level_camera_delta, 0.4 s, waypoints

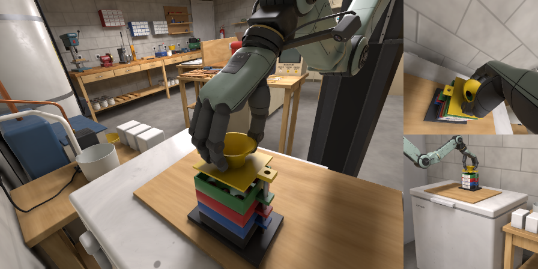R 43 182 272, -1 100 0, -85 -1 -53, 49, tips 20 24 148, 28 94 149, 5 90 150, -16 87 145. Camera 373, -5 46 88, 100 10 0

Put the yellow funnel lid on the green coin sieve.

R500518500500500499486t501516497i499486499m500495499r500501500
